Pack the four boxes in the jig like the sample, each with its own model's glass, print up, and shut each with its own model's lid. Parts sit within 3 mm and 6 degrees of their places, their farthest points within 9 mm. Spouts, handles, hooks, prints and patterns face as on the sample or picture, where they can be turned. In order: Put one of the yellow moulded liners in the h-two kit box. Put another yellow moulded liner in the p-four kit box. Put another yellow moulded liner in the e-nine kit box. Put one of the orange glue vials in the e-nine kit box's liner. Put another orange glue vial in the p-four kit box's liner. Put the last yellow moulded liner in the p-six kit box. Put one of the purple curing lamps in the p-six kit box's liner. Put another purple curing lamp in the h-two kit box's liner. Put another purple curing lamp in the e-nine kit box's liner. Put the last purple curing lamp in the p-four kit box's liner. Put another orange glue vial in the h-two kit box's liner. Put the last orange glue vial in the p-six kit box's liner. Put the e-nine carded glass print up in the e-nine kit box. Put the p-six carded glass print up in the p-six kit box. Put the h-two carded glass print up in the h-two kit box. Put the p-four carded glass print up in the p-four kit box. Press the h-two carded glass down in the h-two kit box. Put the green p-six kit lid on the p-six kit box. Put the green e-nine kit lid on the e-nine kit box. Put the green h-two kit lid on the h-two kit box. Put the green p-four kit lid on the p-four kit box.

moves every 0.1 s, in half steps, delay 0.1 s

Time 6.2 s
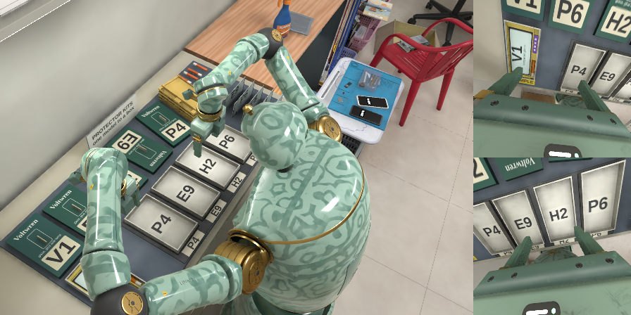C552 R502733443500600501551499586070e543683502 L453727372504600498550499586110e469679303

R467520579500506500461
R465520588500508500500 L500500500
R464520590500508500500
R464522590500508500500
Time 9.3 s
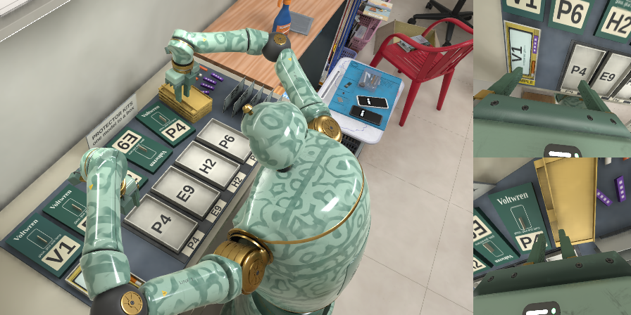C552 R481745504500600500566500575026e552693513 L453728372504600498550500586110e469679303

R514502512
hold
hold
R500498500
hold
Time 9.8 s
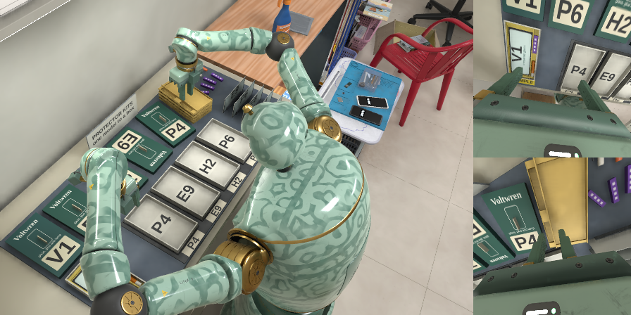C552 R483745506500600500565500576026e555693514 L453728372504600498550500586110e469679303

hold
hold
R507508498502500501490
R511516496
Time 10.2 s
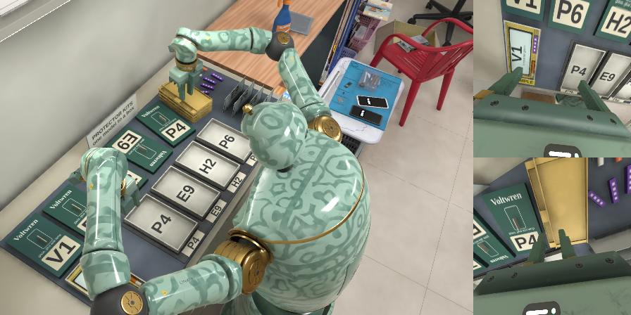C552 R483745506500600500565500576024e555693514 L453728372504600498550500586110e469679303

R512518495
R510516495
R507518498
R503520500
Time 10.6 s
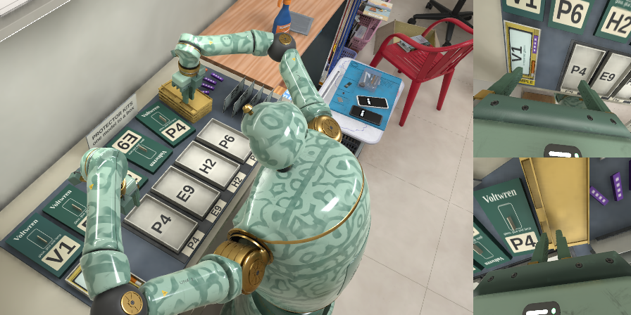C552 R485750505500600500565500576016e557695516 L453728372504600498550500586110e469679303

R501520498
R501518498
R503516500
R502514501
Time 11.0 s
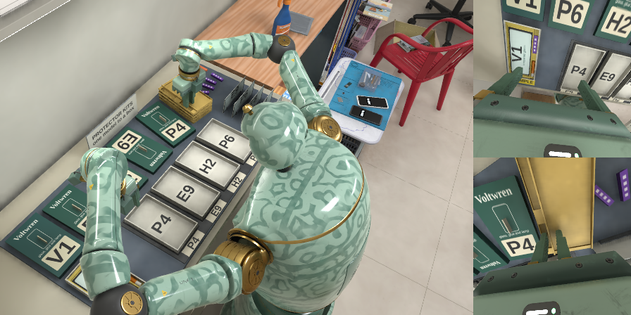C552 R486754505500600500565500576016e557697517 L453728372504600498550500586110e469679303

R500512500
hold
hold
R500504497
R498498493497500500483
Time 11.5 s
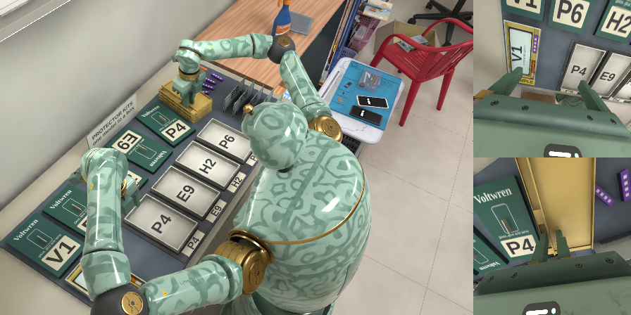C552 R486754505500600501565499576016e557698517 L453728372504600498550499586110e469679303

R498496493
hold
hold
R502498501
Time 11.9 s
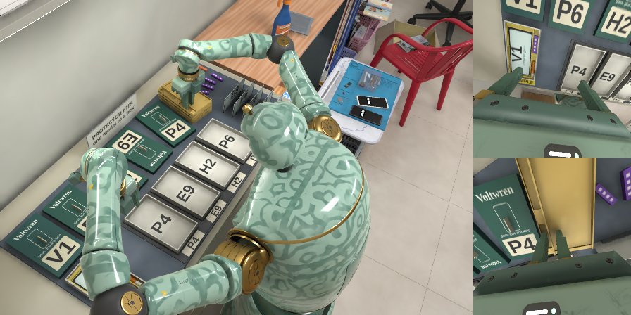C552 R485754504500600499565500576016e556698517 L453728372504600498550500586110e469679303

hold
hold
hold
R501494498
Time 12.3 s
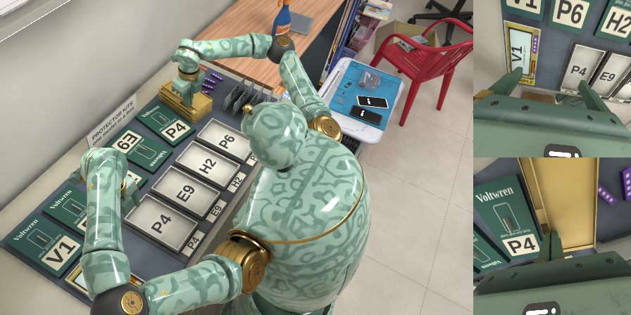C552 R485754504500600499565500576001e556698517 L453728372504600498550500586110e469679303

R501476498
R501456496500502500500
R503454484500514500500
R505462475500526500500
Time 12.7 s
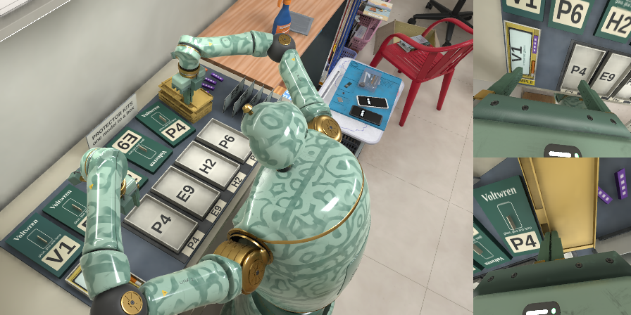C552 R485749504500600499566501575001e557695516 L453728372504600498550500586110e469679303

R505478475501532498500
R504490480501534498500
R504496483500536500500
R505498481499536502500
